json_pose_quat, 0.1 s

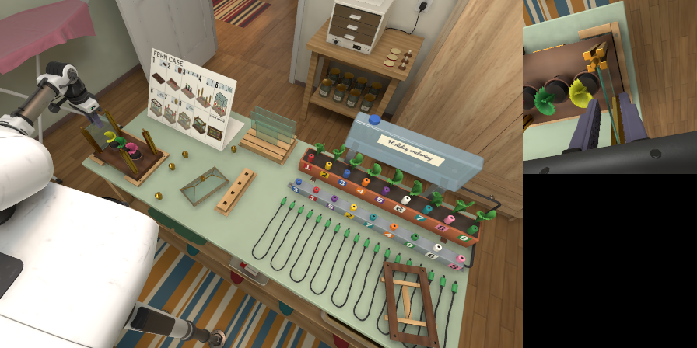R 650 419 149, 0 0 -100, 22 97 0, 24. Base. Camera 118 -395 916, 54 15 -83, 29 -96 1
{"arm": {"position": [0.650, 0.419, 0.149], "rotation": [0.001, 0.112, 0.994, 0.000], "gripper": 0.024}, "base": [0.000, 0.000, 0.000]}

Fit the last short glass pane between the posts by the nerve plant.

{"arm": {"position": [0.651, 0.412, 0.172], "rotation": [0.001, 0.119, 0.993, 0.000]}}
